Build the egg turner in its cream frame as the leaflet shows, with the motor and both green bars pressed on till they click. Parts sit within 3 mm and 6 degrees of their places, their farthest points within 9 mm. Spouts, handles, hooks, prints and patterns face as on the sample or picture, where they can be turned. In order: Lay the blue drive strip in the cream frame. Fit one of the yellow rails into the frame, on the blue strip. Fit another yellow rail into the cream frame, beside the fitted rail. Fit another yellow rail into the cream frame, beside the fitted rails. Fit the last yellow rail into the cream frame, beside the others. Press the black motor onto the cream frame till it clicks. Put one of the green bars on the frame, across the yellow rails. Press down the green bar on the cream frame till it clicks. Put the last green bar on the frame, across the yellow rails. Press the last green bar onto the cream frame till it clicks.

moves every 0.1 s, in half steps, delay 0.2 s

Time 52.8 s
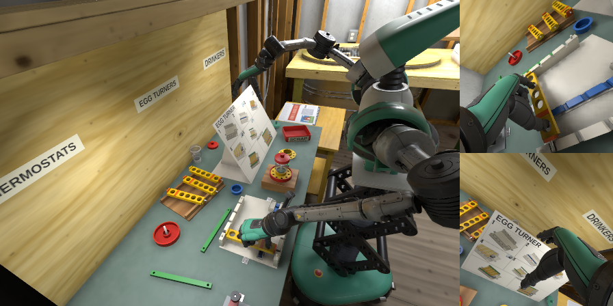C537 R507597480499600500409500542096t515488623i521606624m504606625r487607622l472604602e594563526 L503674359500600500591500459052t515499624i515407626m506456565r490458558l478459552e578571313

L502508501
hold
hold
L500500500
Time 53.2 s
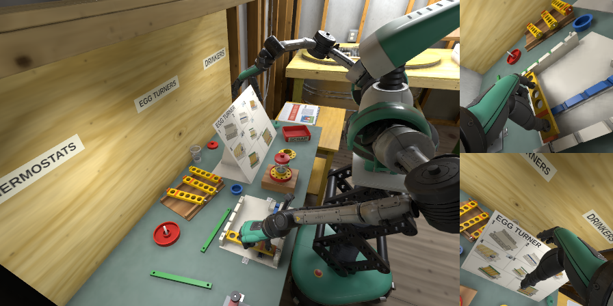C537 R507597480499600500409500542096t515488623i521606624m504606625r487607622l472604602e594563526 L503676359500600500591500459052t514498624i515407626m506456565r490458558l478459552e578573312

hold
hold
hold
Lt501494501i500505501
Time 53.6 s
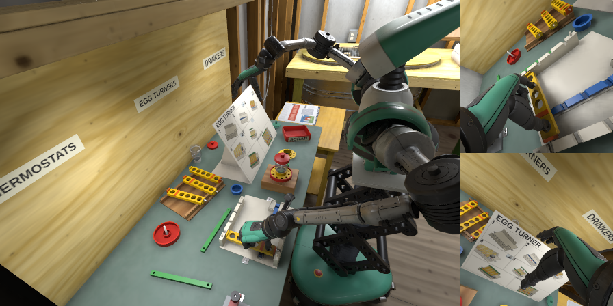C537 R507597480499600500409500542096t515488623i521606624m504606625r487607622l472604602e594563526 L503676359500600500591500459052t514498624i515407626m506456565r490458558l478459552e578574312

Lt500498500i500502500
Lt500501500i500499500
Lt500501500i500499500
Lt500502500i500498500
Lt500502500i500498500
Lt500503500i500498500r500500501
Li500499500m500501504r500502503l500501502
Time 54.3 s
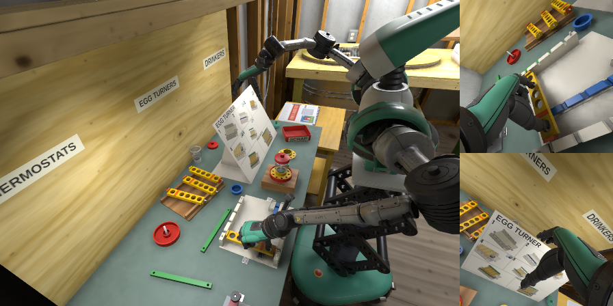C537 R507597480499600500409500542096t515488623i521606624m504606625r487607622l472604602e594563526 L503676359500600500591500459056t514501624i515405625m506456565r490458558l478459552e578574312

Lm500500506
Lm500501507r500501505l501503503
Lm500500505r500500504l501502503
Lm500500503l501501503
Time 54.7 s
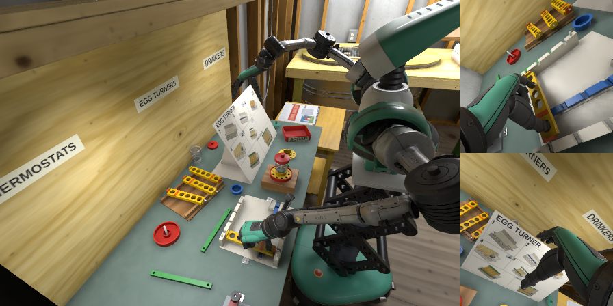C537 R507597480499600500409500542096t515488623i521606624m504606625r487607622l472604602e594563526 L503676359500600500591500459059t514503624i515403625m506456569r490460560l478460554e578574312

Lm500500502r500499503
Lr500500502l500500502
L500494500r500500502
L500486500r500500501
L500468500l500499501
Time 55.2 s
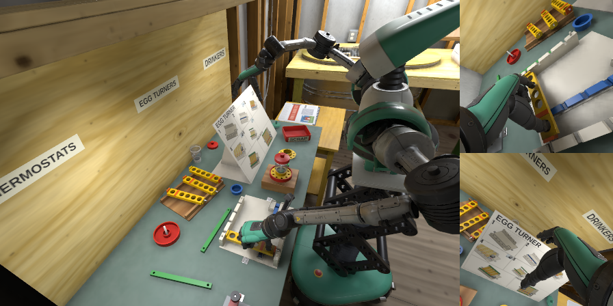C537 R507597480499600500409500542096t515488623i521606624m504606625r487607622l472604602e594563526 L503676359500600500591500459058t514503624i515403625m506457574r490460565l479462558e578574312

L499452502
L491440509
L481436517500498500500
L462446533
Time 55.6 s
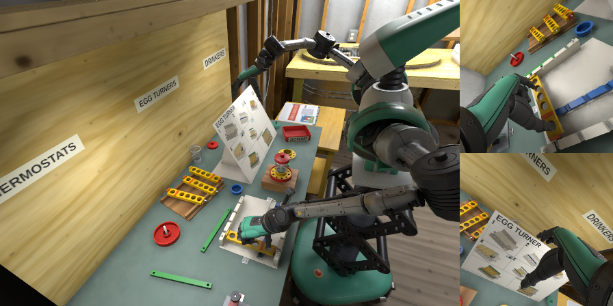C537 R507597480500600500409500542096t515488623i521606624m504606625r487607622l472604602e594563526 L502669359500600499591500459058t514503624i515403625m506457574r490460566l478461560e579568314

L446464548
L431484560
L422494567
L416500571
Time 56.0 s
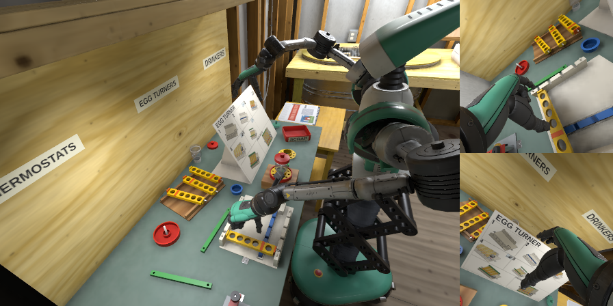C537 R507597480499600500409500542096t515488623i521606624m504606625r487607622l472604602e594563526 L494659367501600499591499459058t514503624i515403625m506457574r490460566l478461560e576565316

L416500571500498500500
L417502571
L416502573e432656554
L416502573
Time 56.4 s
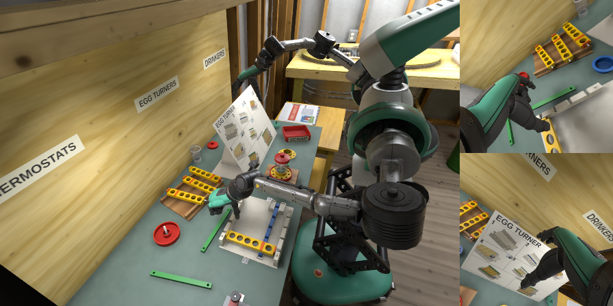C537 R507597480499600500409500542096t515488623i521606624m504606625r487607622l472604602e594563526 L476659382502600499592498460058t514503624i515403625m506457574r490460566l478461560e562589316

L416500575
L417502576501498503500
L415500577
L416500575
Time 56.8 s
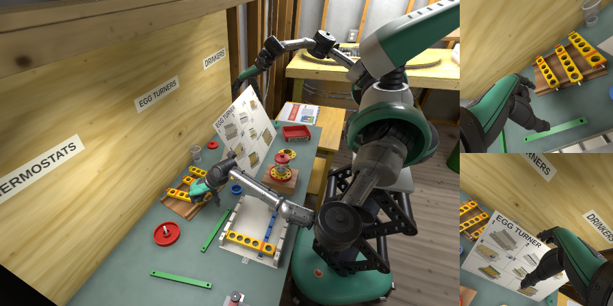C537 R507597480499600500409500542096t515488623i521606624m504606625r487607622l472604602e594563526 L459659396502600500592498460058t514503624i515403625m506457574r490460566l478461560e547616330

L417500571
L427508565
L438516555
L455526538
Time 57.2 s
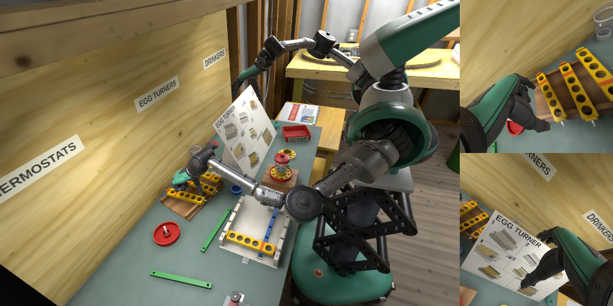C537 R507597480499600500409500542096t515488623i521606624m504606625r487607622l472604602e594563526 L442659412502600501592499461058t514503624i515403625m506457574r490460566l478461560e535623353

L470530521
L485528508
L493520501498498504500
L498512499
